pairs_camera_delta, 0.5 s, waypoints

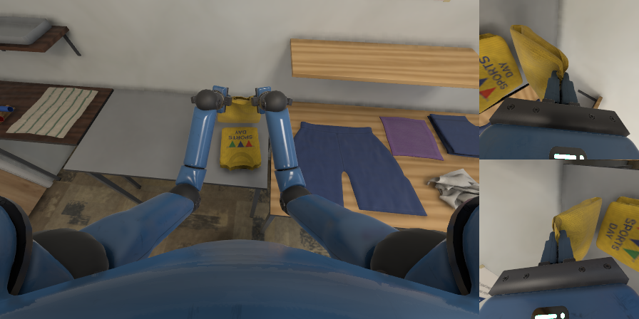R 77 -264 799, -16 -36 92, 13 92 38, 7. L -57 -267 801, 21 -35 91, 17 -91 -39, 8. Base. Head 0 60. Camera 821, 0 -50 -87

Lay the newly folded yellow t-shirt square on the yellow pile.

R: position x=-3 y=+199 z=+24 rotation rx=+11.4 ry=-1.7 rz=+1.8 grip=-2 | L: position x=-3 y=+195 z=+26 rotation rx=+10.9 ry=+3.5 rz=-0.8 grip=-2 | base forward=+0 left=+0 turn_left=+0.0
